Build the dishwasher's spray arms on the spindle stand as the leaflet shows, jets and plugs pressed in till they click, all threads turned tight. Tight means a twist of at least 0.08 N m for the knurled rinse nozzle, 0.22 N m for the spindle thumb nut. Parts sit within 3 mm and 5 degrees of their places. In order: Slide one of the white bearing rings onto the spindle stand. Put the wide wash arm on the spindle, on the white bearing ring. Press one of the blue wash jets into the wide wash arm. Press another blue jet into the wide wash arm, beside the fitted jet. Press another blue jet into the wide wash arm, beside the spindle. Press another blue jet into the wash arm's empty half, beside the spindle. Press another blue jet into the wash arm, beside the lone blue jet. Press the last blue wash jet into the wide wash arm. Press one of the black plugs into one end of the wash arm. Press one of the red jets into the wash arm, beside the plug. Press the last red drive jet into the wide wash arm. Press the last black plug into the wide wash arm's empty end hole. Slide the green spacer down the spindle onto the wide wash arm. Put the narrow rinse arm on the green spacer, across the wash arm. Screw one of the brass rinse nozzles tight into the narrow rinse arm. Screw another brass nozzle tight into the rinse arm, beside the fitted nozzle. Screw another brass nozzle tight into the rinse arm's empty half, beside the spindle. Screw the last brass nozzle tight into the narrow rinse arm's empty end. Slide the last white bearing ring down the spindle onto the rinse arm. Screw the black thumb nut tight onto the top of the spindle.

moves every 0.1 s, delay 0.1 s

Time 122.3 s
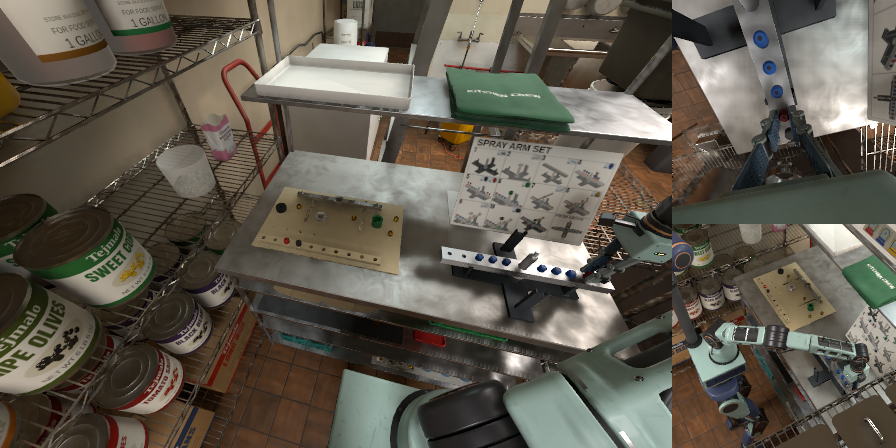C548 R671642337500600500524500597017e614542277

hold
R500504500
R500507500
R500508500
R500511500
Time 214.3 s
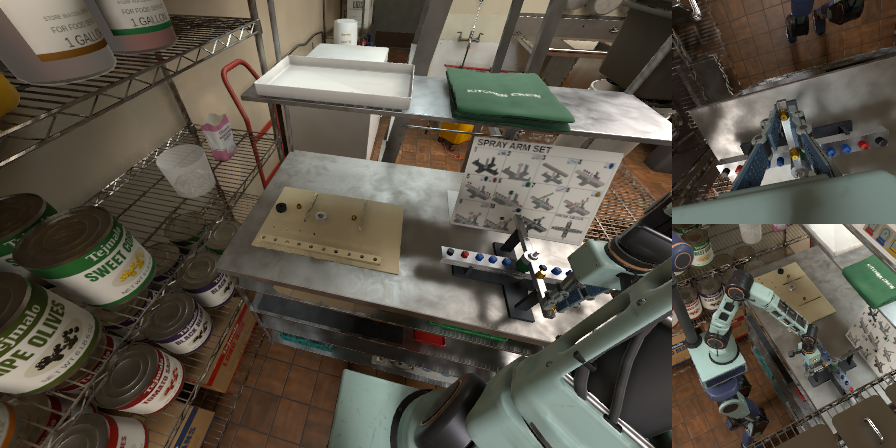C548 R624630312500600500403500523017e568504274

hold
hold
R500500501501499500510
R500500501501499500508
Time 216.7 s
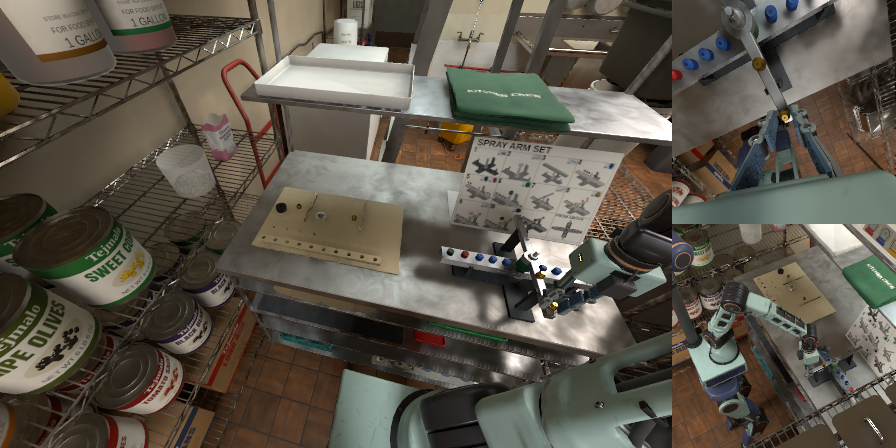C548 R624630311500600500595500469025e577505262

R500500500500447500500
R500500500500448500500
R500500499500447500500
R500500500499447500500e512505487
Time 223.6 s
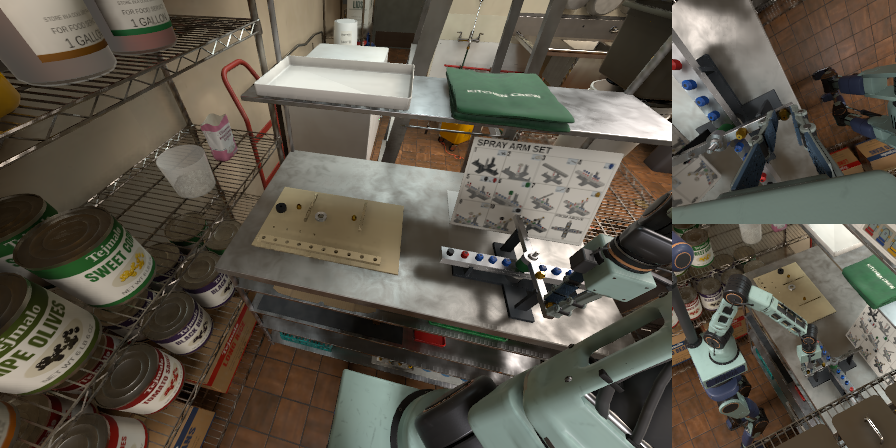C548 R624630312500600500468500405025e572504269

R500500500500448500500
R501500499500447500500
R500500500500447500500
R500500500500448500500
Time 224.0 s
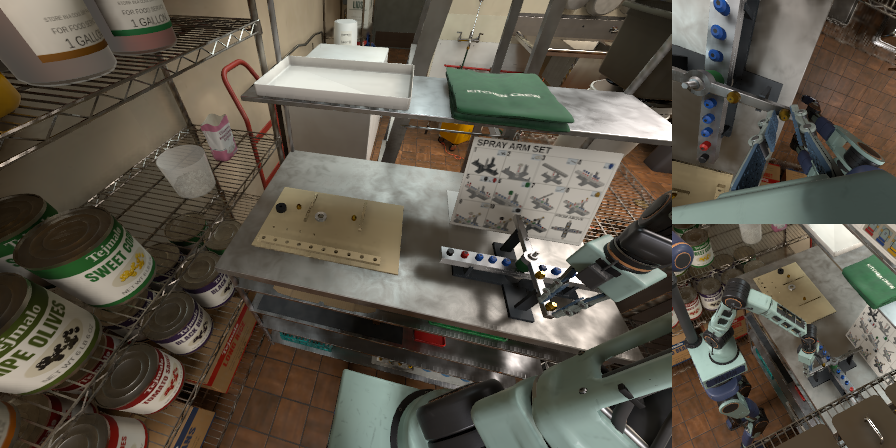C548 R624631311500600500546500411025e574504265

R500500500499447500500e508503490
R500500500499447500500
R500500500500448500500
R499500500500447500500
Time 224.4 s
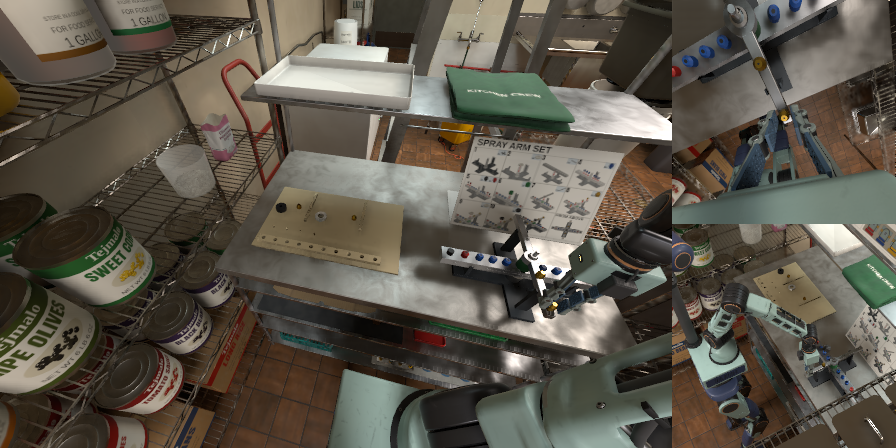C548 R624630311500600499596500471025e577505261

R500500500500447500500
R500500500500448500500e511504488
R500500500500448500500
R500500499500447500500
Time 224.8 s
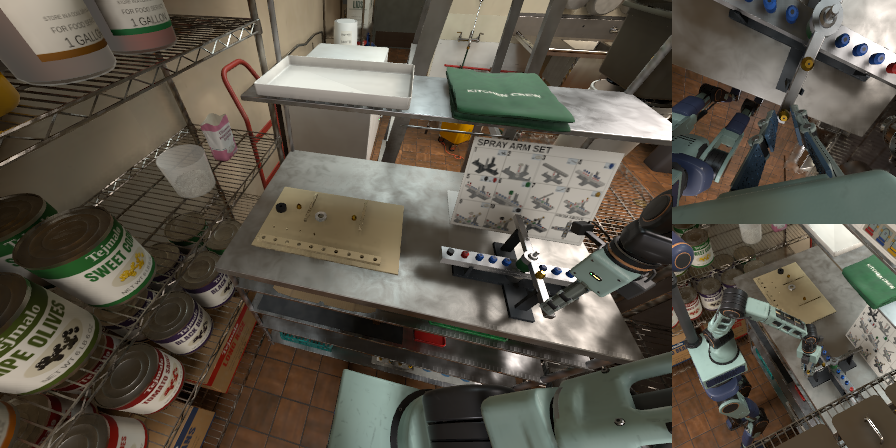C548 R624630311500600500587500550025e581506257

R500500500500447500500
R500500500500447500500
R500501500500448500500e515509485
R500500500500447500500
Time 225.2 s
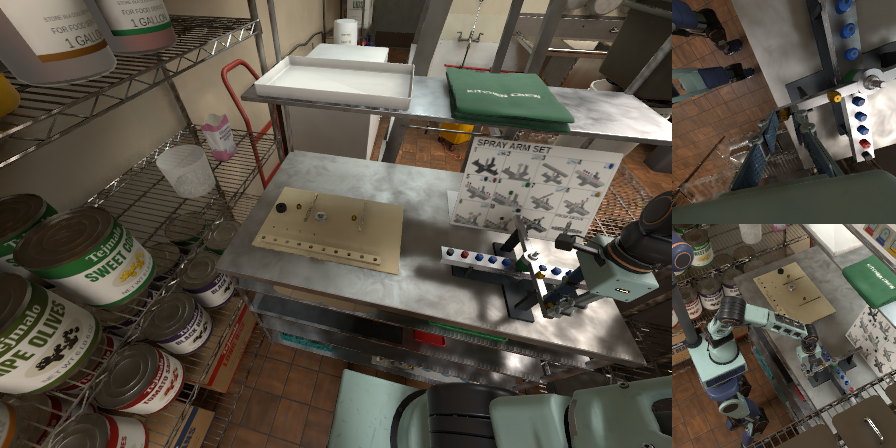C548 R624631311500600500525500597025e585509251

R500500500500447500500
R500500500500459500500
R500500500500481500500
hold
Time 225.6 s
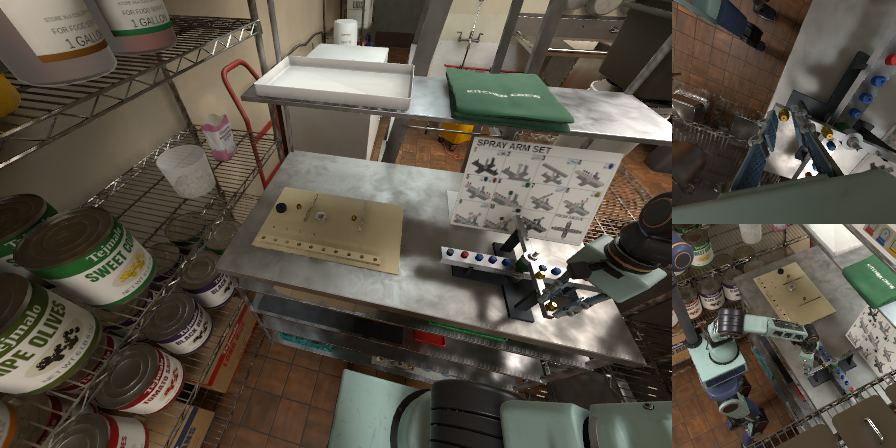C548 R624631311500600500453500588025e591513245

hold
hold
R500501500500500500475
hold
hold
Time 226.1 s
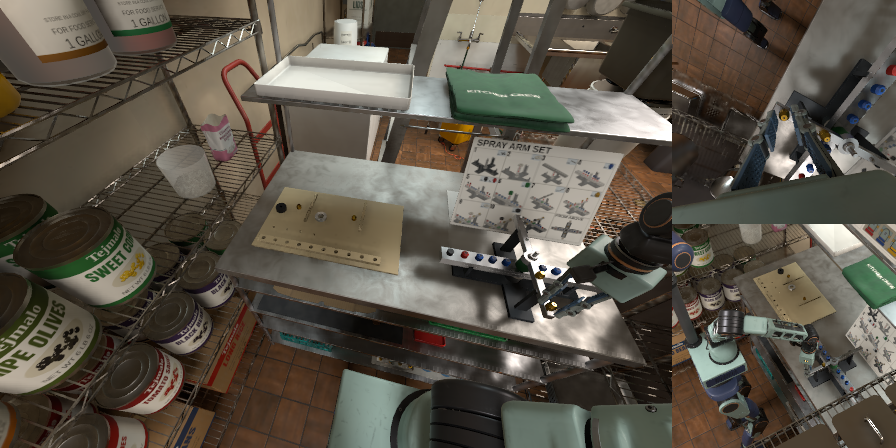C548 R624631311500600500449500586025e592513244

hold
hold
hold
R500500500500513500500
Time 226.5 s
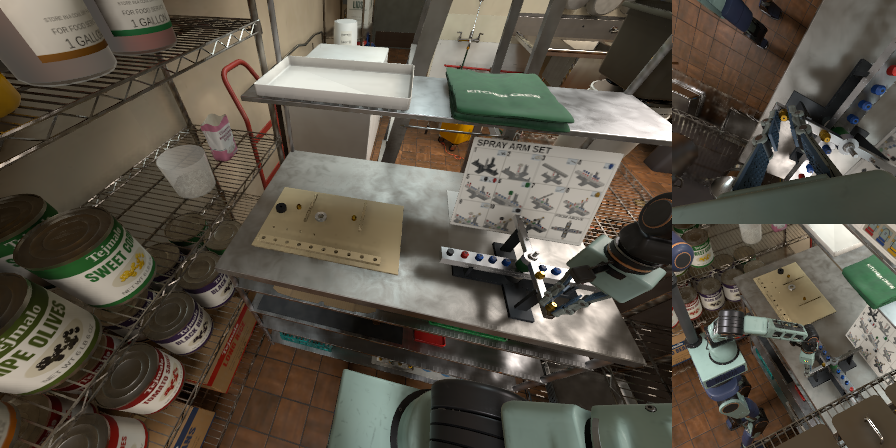C548 R624631311500600500449500586016e592513245

R500500500500534500500
R500500500500548500500
R500500500500553500500e487492514
R500500500500553500500
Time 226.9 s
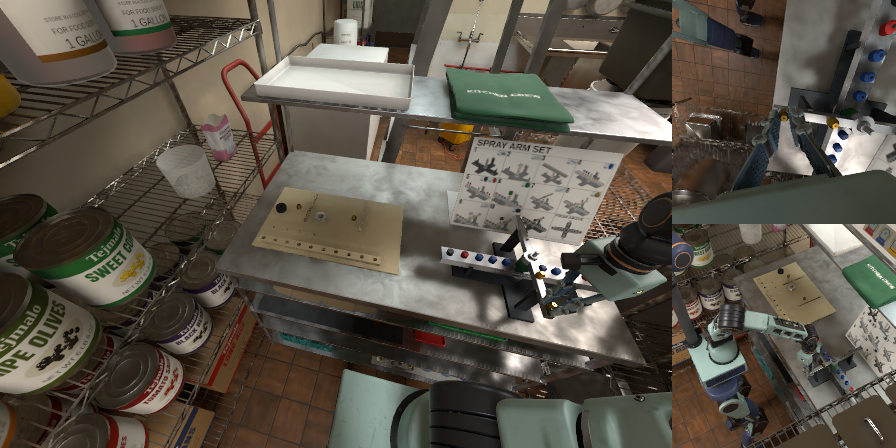C548 R624631311500600500491500600016e588510249

R500500500500552500500
R500500500500552500500
R500500500500553500500
R500500500500554500500
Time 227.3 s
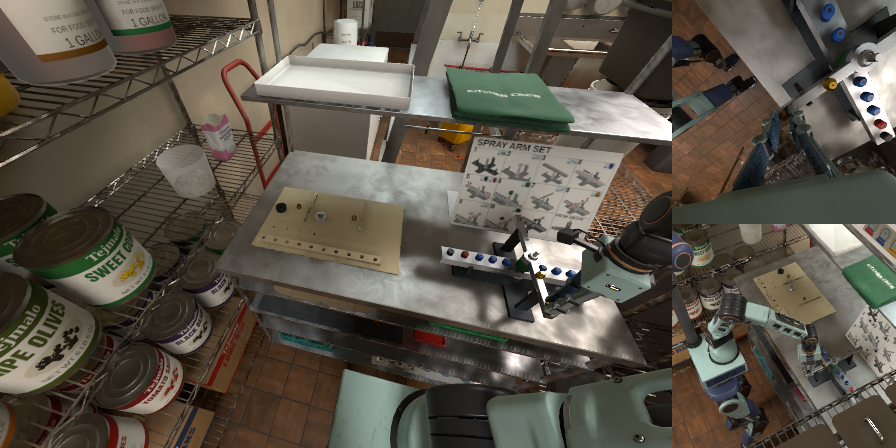C548 R624631311500600500565500576016e583507255

R500500500500554500500e492497510
R500500500500553500500
R500500500500552500500
R500500500500553500500
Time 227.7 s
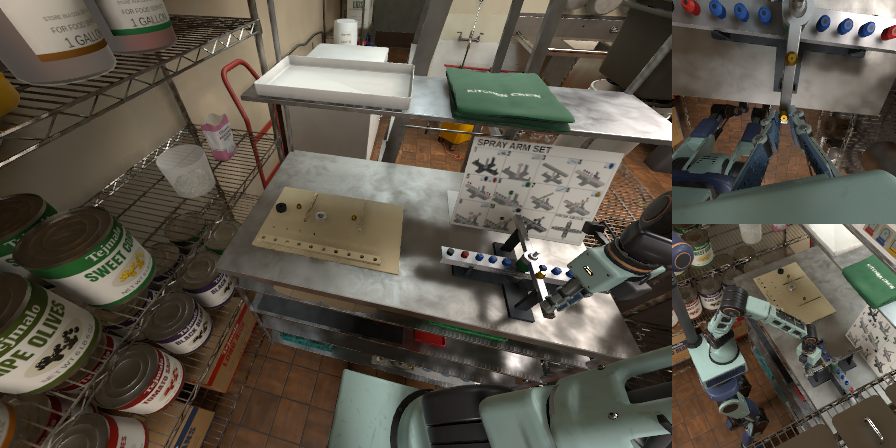C548 R624631311500600500600500504016e579505260

R500500500500553500500
R500500500500553500500
R500500500500554500500
R500500500500553500500e496499505
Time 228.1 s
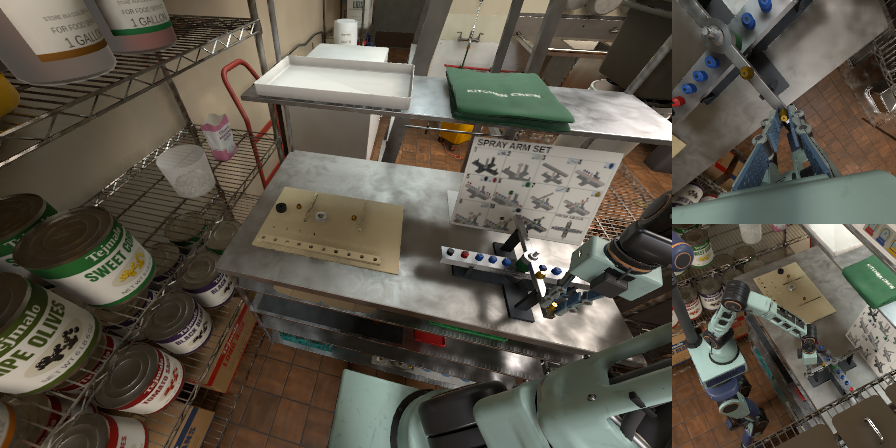C548 R624631311500600500572500431016e575504264

R500500501500553500500
R500500500501553500500
R500500500501553500500
R500500500500552500500
